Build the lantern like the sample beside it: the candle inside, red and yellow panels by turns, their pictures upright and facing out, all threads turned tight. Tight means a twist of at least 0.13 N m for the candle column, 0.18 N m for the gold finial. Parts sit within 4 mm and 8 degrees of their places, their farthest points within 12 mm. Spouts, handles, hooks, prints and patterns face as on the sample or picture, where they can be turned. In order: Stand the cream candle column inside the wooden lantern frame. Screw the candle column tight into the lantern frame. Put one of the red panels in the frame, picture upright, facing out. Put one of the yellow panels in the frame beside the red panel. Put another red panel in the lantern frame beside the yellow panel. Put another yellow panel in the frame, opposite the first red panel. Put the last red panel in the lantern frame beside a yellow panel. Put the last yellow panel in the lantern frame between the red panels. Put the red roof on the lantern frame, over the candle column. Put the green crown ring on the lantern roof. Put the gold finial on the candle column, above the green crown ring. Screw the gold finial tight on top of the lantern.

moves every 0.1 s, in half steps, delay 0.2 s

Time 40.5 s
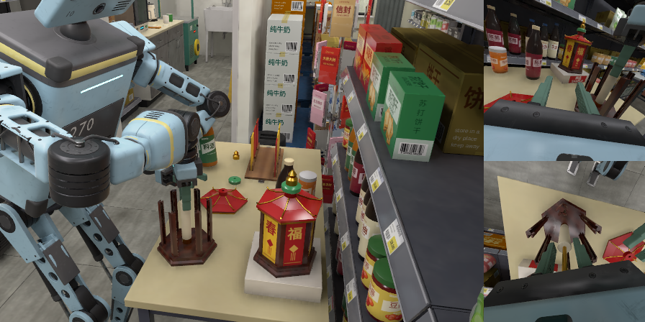C527 R461640467500600500462499592034e428579397 L468644506581500441441500419046e471615591

R499498502500434500500
R500498500500466500500
R500500500
hold
hold
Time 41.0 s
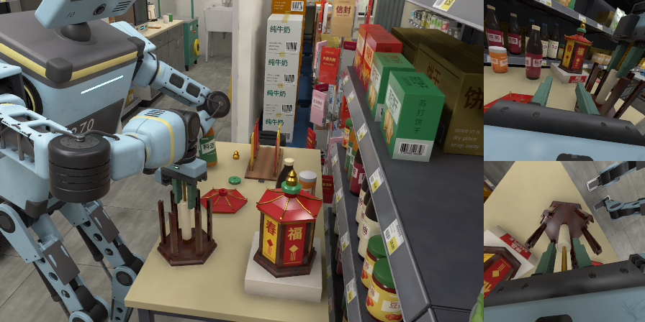C527 R461640467500600501416499555034e429577397 L468644506581500441441500419046e472615591

R500500500500500500466
hold
hold
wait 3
R500502500500530500500
R500502500500560500500
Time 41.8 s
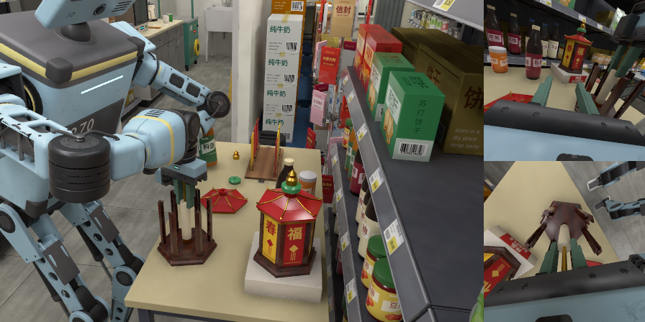C527 R461640468499600501416499555024e429577397 L468644506581500441441500419046e472615591

R500504500500584500500
R500504500500598500500
R500504500500604500500
R500504500500606500500e498506499
R500504500500606500500
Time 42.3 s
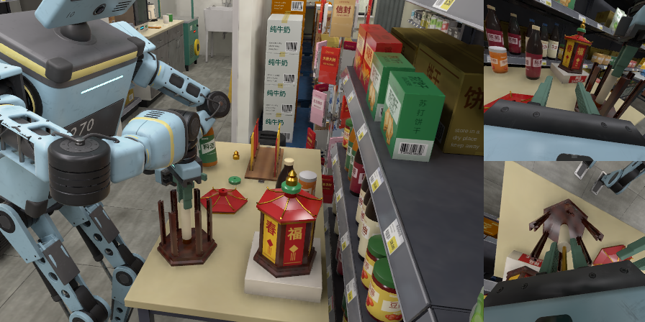C527 R461640468500600500459499591024e429579397 L467644506581500441441500419046e472615591

R500504500500606500500
R500504500500608500500
R500504500500608500500
R500504500500606500500
R500504500500606500500e498506499
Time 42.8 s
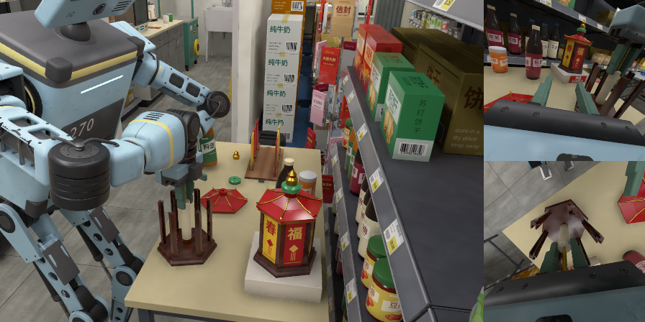C527 R461640468500600500561500579024e428582397 L467644506581500441441500419046e472615591

R500504500500606500500
R500504500500606500500
R500504500500608500500
R500504500500608500500
R500504500500606500500
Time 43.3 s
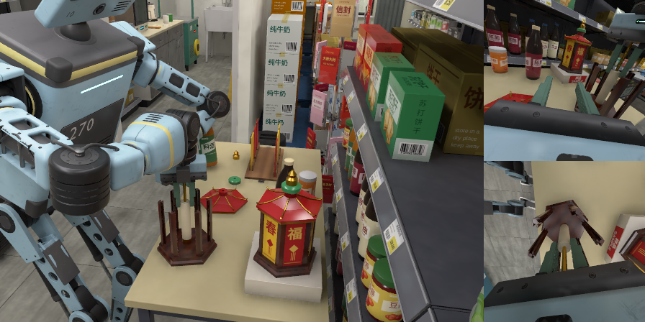C527 R461640468500600500600500504024e428583397 L467644506581500441441500419046e472615591

R500504500500606500500
R500504500500606500500e498510499
R500504500500606500500
R500504500500606500500
R500504500500608500500
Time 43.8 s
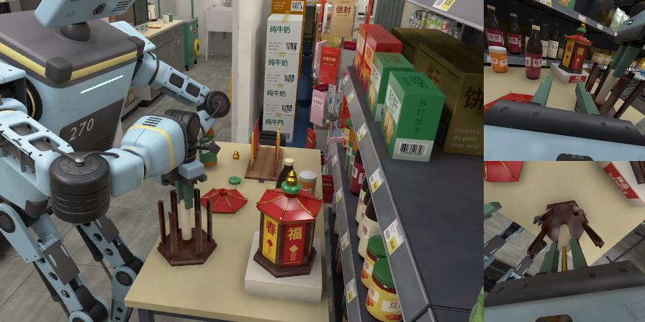C527 R461640468500600500559500419024e428587397 L467644506581500441441500419046e472615591

R500504500500608500500
R500504500500604500500
R500504500500590500500e496510500
R500504500500576500500
R500504500500560500500
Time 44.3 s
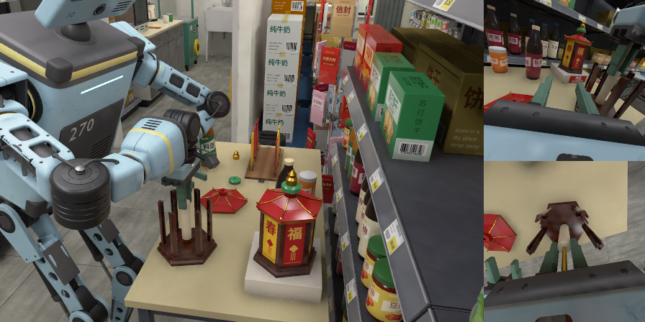C527 R461640468500600500467500406024e427591398 L467644506581500441441500419046e472615591

R500504500500548500500
R500504500500550500500
R498504499500556500500
R498504499500560500500
R500504500500562500500
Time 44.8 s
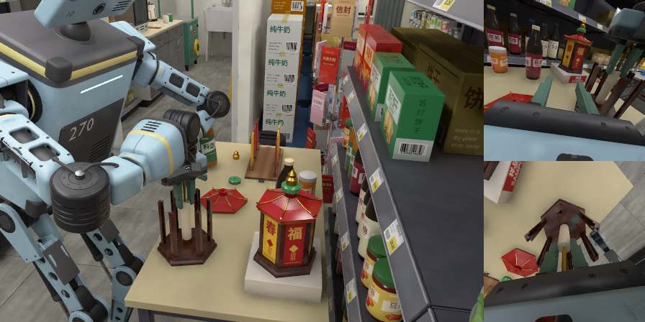C527 R461640468500600500421500439024e426593398 L467644506581500441441500419046e472615591

R500504500500562500500
R500504500500560500500
R498504499500554500500e498506499
R498504499500542500500
R500504500500524500500
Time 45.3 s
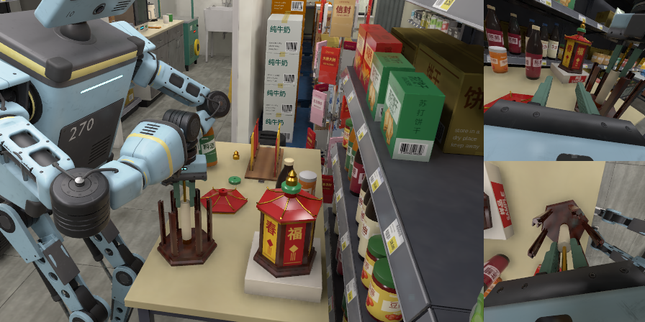C527 R461640468500600501400500490024e426596399 L467644506581500441441500419046e472615591

hold
hold
R500500500500500500500
hold
hold
hold
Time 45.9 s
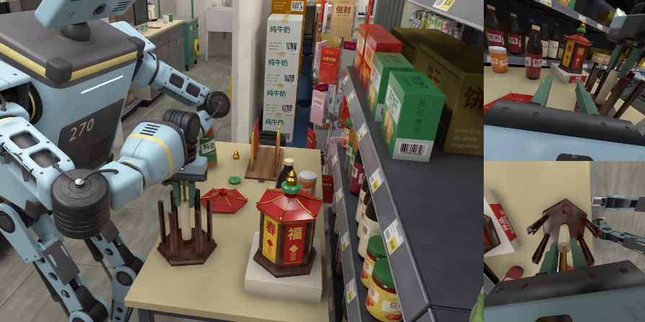C527 R461640468500600501401500511024e426596399 L468644506581500441441500419046e472615591

R500500500500500500510
hold
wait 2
R500500500500496500500
R500500500500476500500
R500500500500448500500
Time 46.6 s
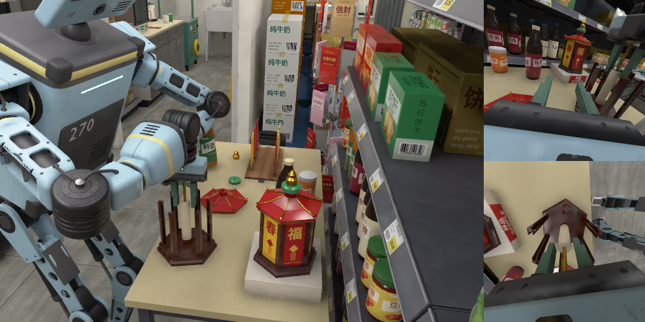C527 R461640468500600501401500511034e426596399 L468644506581500441441500419046e472615591

R500500500500422500500
R500500500500404500500
R498500499500396500500
R500500500500394500500
R500502500500392500500
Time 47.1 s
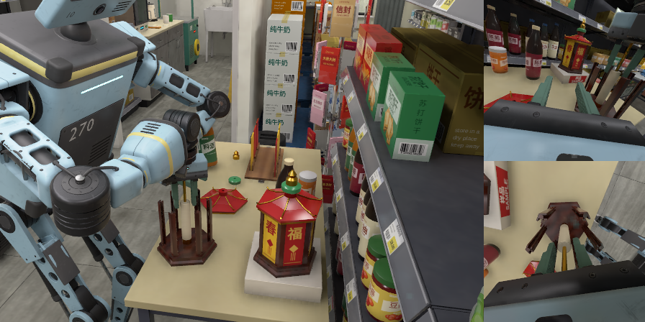C527 R461640468500600501409500459034e426594398 L468644506581500441441500419046e472615591

R500500500500392500500
R500500500500394500500e503478495
R500500500500394500500
R500498500500392500500
R500500500500392500500
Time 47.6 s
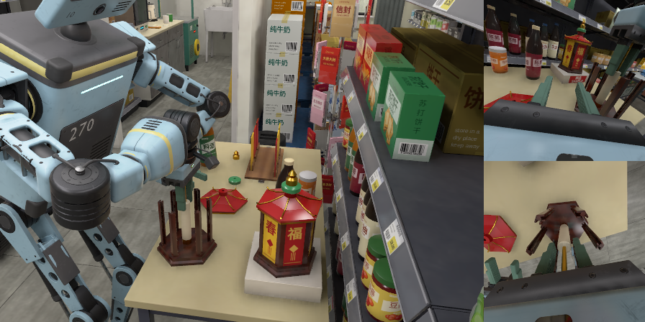C527 R461640468499600500484500401034e427590398 L468644506581500441441500419046e472615591

R500500500500392500500
R500500500502394501500
R500500500502394501500
R500500500500394500500
R500500500500392500500
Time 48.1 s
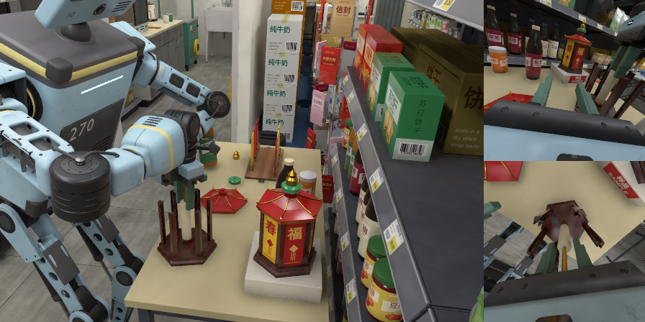C527 R461640468499600500573501432034e428586397 L468644506581500441441500419046e472615591

R500500500500392500500
R500500500500392500500e501484498
R500500500500394500500
R500500500500394500500
R500500500502394501500
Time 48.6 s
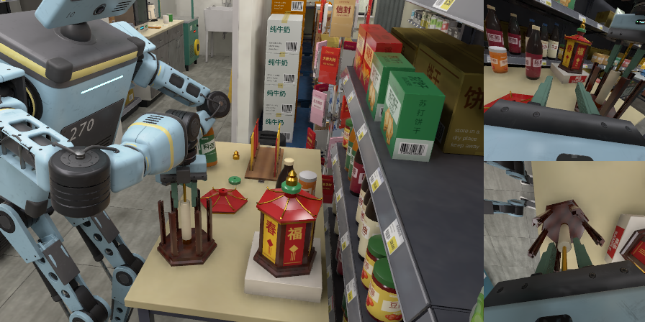C527 R461640467499600500597500524034e428583397 L468644506581500441441500419046e472615591

R500498500500404500500
R500500500500422500500
R500500500500452500500
R500500500500480500500
hold
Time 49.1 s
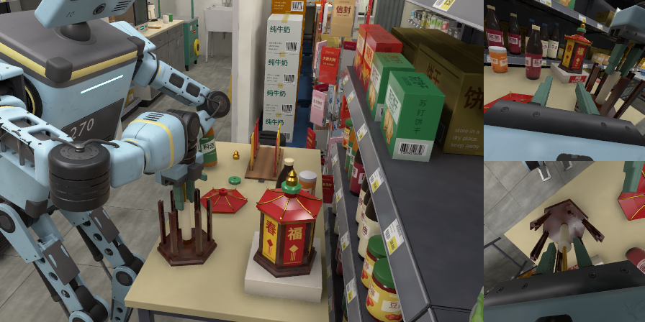C527 R461640468500600500543500590034e428581397 L468644506581500441441500419046e472615591

hold
R500500500500502500466
hold
hold
hold
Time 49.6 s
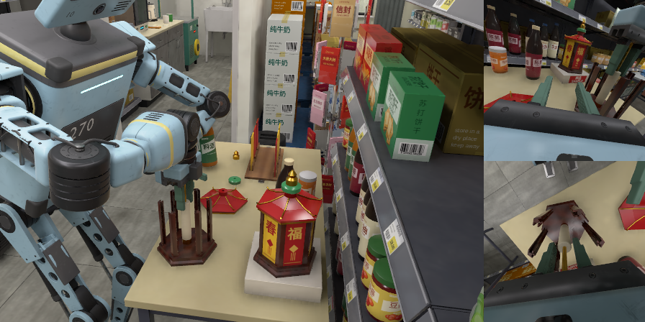C527 R461640468500600500535500594025e428581397 L467644506581500441441500419046e472615591

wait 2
R500502500500518500500
R500502500500536500500
R500504500500552500500
R500504500500560500500e500502500
R500504500500566500500
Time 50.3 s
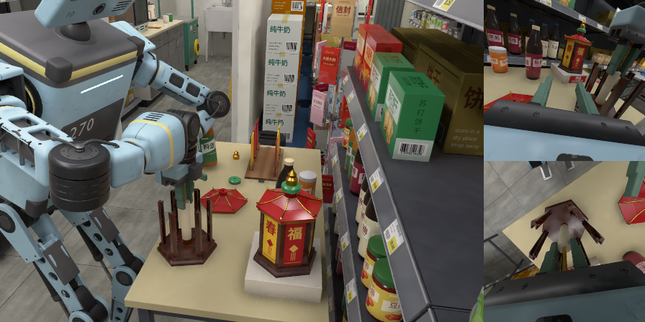C527 R461640468500600500547500588024e428581397 L467644506581500441441500419046e472615591

R500504500500566500500
R500504500500566500500
R500504500500566500500
R500504500500566500500
R500504500500566500500
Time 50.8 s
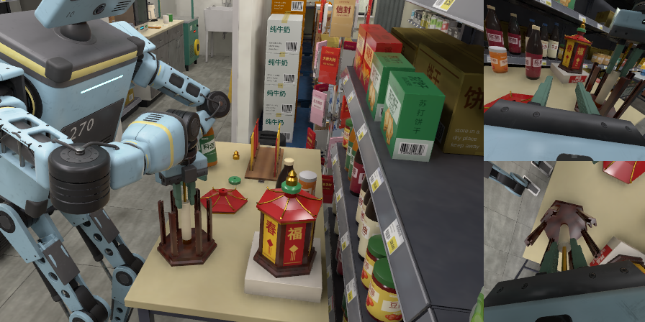C527 R461640468500600500588500548024e428583397 L467644506581500441441500419046e472615591

R500504500500568500500
R500504500500568500500
R500502500500566500500e500502500
R500502500500566500500
R500502500500566500500
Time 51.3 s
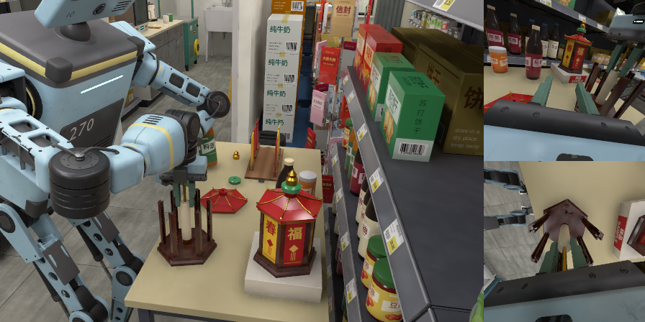C527 R461640468500600500599500489024e428585397 L467644506581500441441500419046e472615591

R498502499500566500500
R498502499500566500500
R500502500500566500500
R500502500500566500500
R500502500500566500500
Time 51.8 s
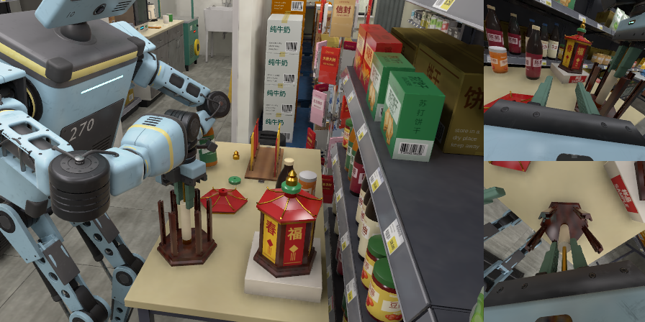C527 R461640468500600501571501430024e427587397 L468644506581500441441500419046e472615591

R500502500500566500500
R500502500500566500500
R498502499500566500500e498504499
R498502499500566500500
R500502500500566500500
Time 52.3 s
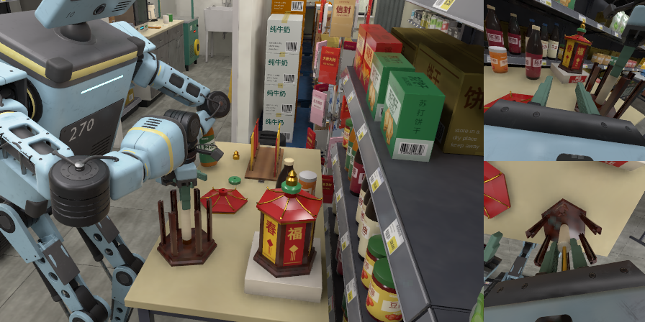C527 R461640468500600501524501403024e427589397 L468644506581500441441500419046e472615591

R500502500500566500500
R500502500500566500500
R500502500500564500500
R500502500500564500500
R500502500500566500500
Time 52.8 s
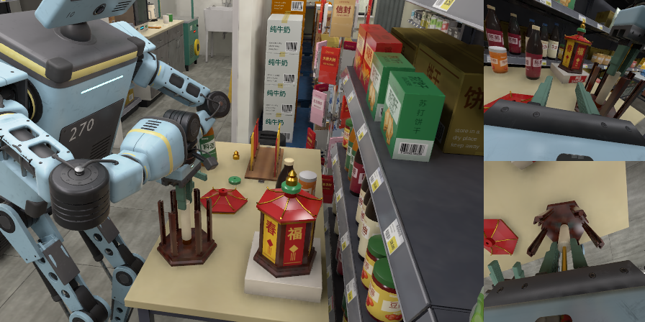C527 R461640468500600500464500407024e427591398 L467644506581500441441500419046e472615591

R500502500500566500500
R500502500500564500500e499506502
R500502500500550500500
R500502500500532500500
R500502500500524500500
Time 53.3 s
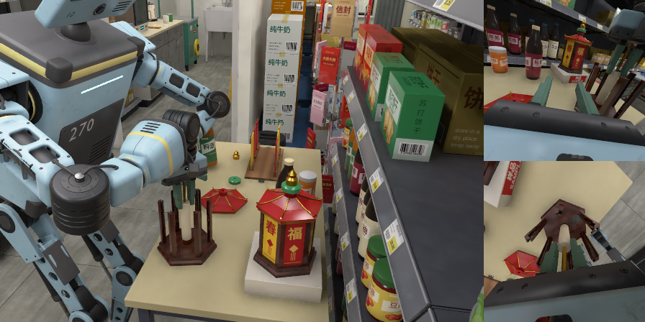C527 R461640467500600500418500443024e426594398 L467644506581500441441500419046e472615591

R500502500500522500500
R500500500500492500500
hold
hold
hold
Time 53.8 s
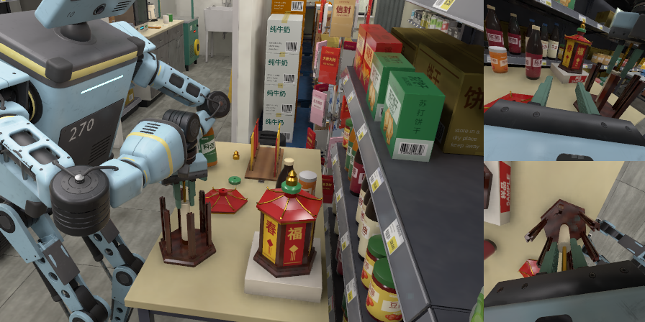C527 R461640467500600500409500458023e426594398 L467644506581500441441500419046e472615591

hold
R500502500500504500500
R500504500500510500500
R500504500500510500500
hold
hold
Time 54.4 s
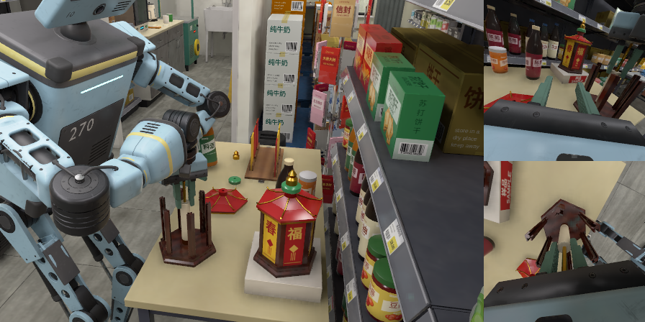C527 R461640467500600500409500458023e426594398 L467644506581500441441500419046e472615591

R500504500500512500500
R500504500500522500500
R500504500500516500500
hold
hold
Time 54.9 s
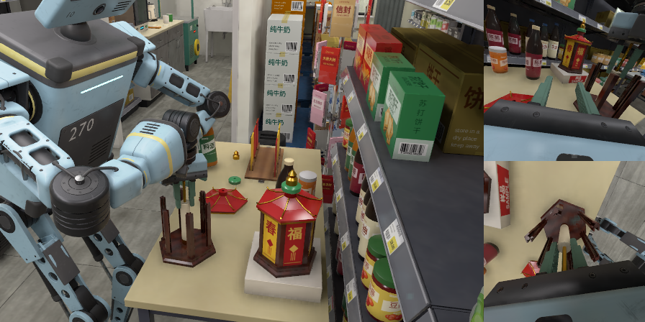C527 R461640467500600500406500467023e426595399 L467644506581500441441500419046e472615591

R500500500500500500500
hold
hold
hold
R500500500500500500516
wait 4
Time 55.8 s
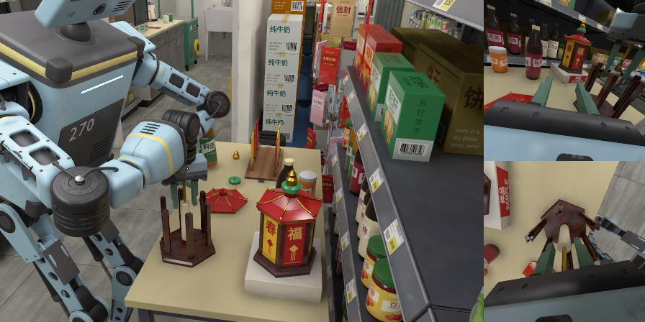C527 R461640467500600500405500467039e426595399 L468644506581500441441500419046e472615591

hold
hold
Le509492485
hold
Le508492486
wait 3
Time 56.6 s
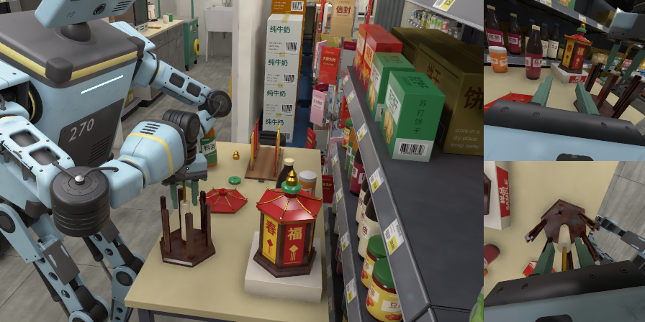C527 R461640467500600500405500467039e426595399 L468644506581500441441500419046e473614589

hold
Le508494486
Le512488479
hold
hold
hold
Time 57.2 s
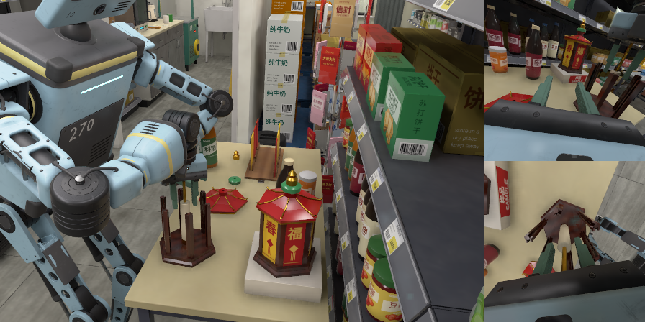C527 R461640467500600500405500467039e426595399 L467644506581500441441500419046e475612586

hold
hold
Le508494486
Le512488477
hold
hold
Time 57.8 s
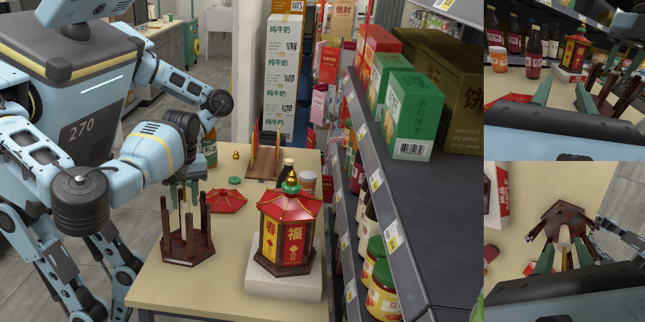C527 R461640467500600500405500467039e426595399 L467644506581500441441500419046e476611585

hold
hold
hold
Le507494485
Le513488475
hold
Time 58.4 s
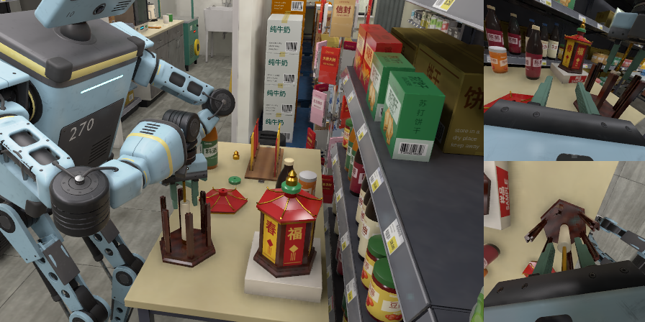C527 R461640467500600500405500467039e426595399 L467644506581500441441500419046e476610583

hold
hold
L503500499
L518494497502498497500
L546482493502494492500e513472501
L580464487503488488500e520452502
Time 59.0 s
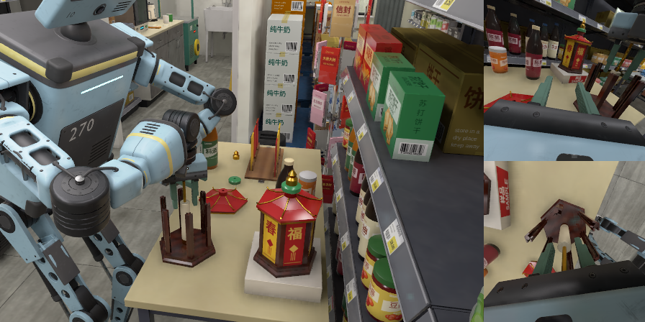C527 R461640467500600500405500467039e426595399 L468644506581500441441500419046e478609580

L608444483505484484500e524436507
L625426482506480483500e525426513
L628412489503478483500e522422513
L618402494499480486500e517422515
L597408498497484489500e510434515
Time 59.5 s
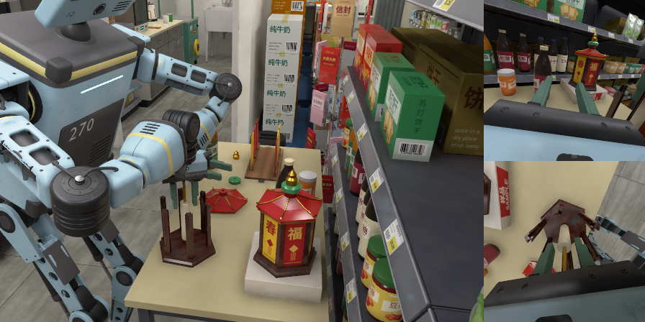C527 R461640467500600500405500467039e426595399 L490633503587493451451510413046e483596581

L570428500498488492500e505452510
L538458502499492495500
L513484501
hold
L500500500
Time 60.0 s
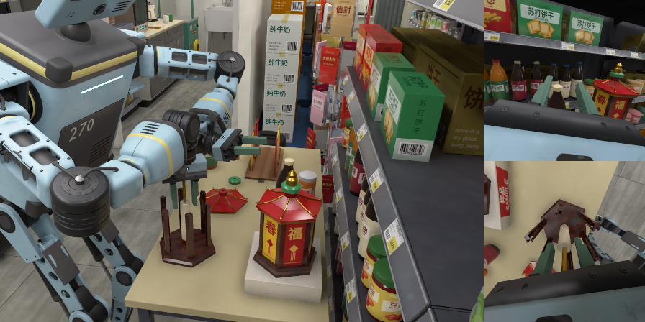C527 R461640467500600500405500467039e426595399 L513612503591484463464513407046e486581584

hold
R500498500 L501500503499498502480
R500488500500502500500 L502496508501494505500
R500472500 L505494515504490509500e495506516
R500444500500502500500e512454496 L510498530506480518500e493512524
R501420498e514424492 L515504544508470526500
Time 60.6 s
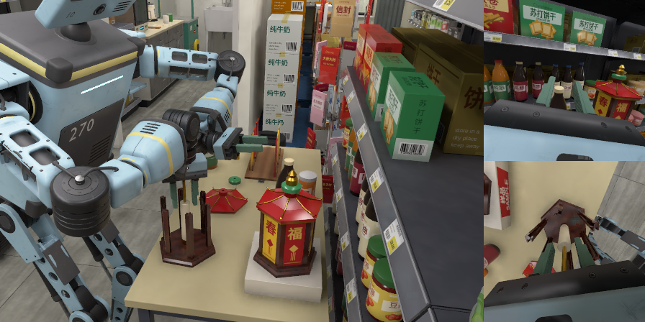C527 R461639467500600500405500468039e426595399 L513611503592485465466512407028e486580585

R500402484e506404483 L517508557507462535500
R499404462e487418471 L519512565506454541500
R497436424e458454449 L519518570504452544500
R494470389 L519518570499452544500e498492511
R493492372 L514524569496452545500e498496511
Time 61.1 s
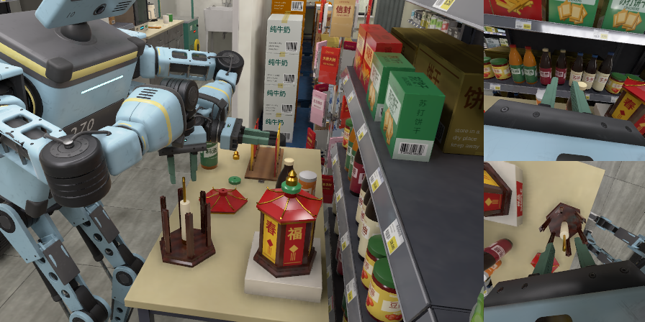C527 R461619464500600500405500469039e427576395 L517613516599512493491512401026e484581589

R494494370 L514518567492452544500e496498514
R495498373 L511520567486450543500e494504517
R494502378 L511522567482450541500e494490522
R496508390500500500500 L510522565481452540500e494470525
R496512409 L509518562477452538500e493454531
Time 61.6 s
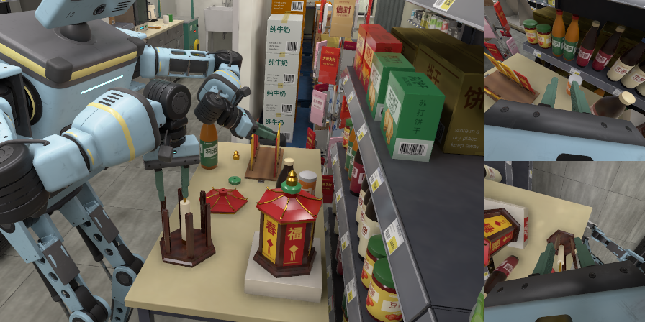C527 R460614432500600501405500469039e407574377 L521618534580550531531510405026e483580593

R497516440 L506520560474452536500e490458532
R498516468 L506520560470452534500e485478540
R500510488 L507520558466452529500e481498542
L509520555466452526500
L510520553463452522500
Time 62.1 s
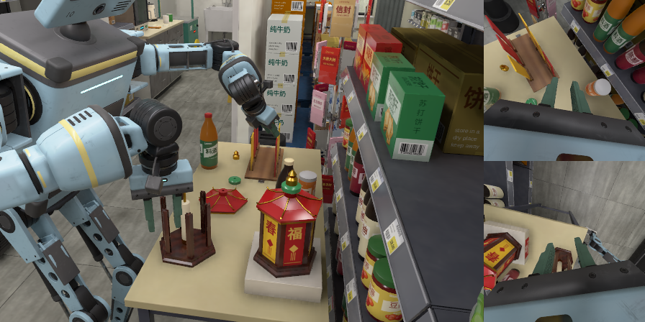C527 R459617411500600501405500469039e394575371 L523623551541581543567506426026e481572601

L509522550460452520500
L512522549458452515500
L513522548461454511500
L513524541463460508500
L511524532470468503500
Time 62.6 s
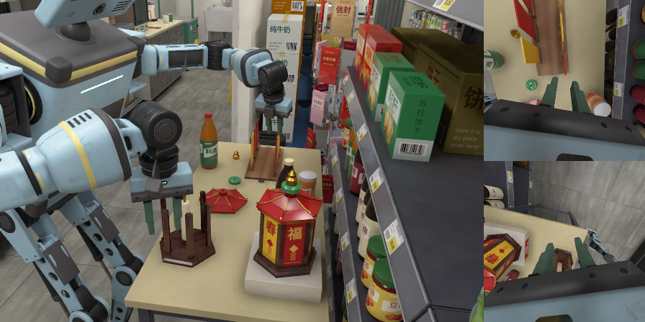C527 R459618411500600501405500469039e394575371 L526628565508598521592501461026e474575614

L506526520483480501500
L504524509493492500500
L502514501
hold
L498500499500500500500
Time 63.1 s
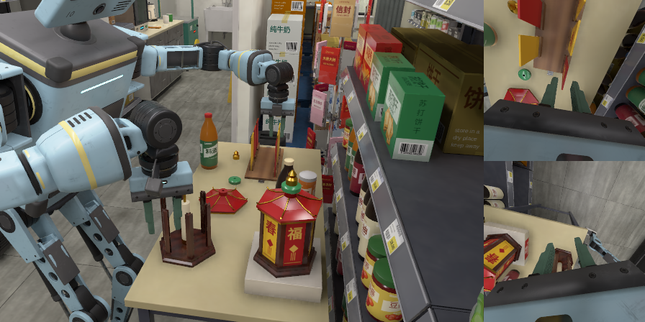C527 R459618411500600501405500469039e394575371 L528635572502600499599498485026e468578621

hold
L500502500
L500508500
L500514500
L500522500
L501528498
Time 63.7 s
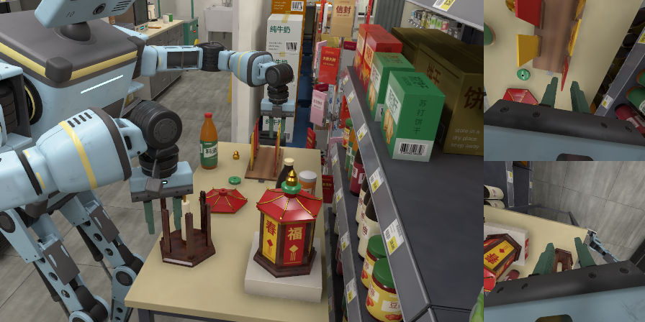C527 R459618411500600501405500469039e394575371 L528636572502600499599498485026e468579622

L501524498
L500516500
hold
L500502500
hold
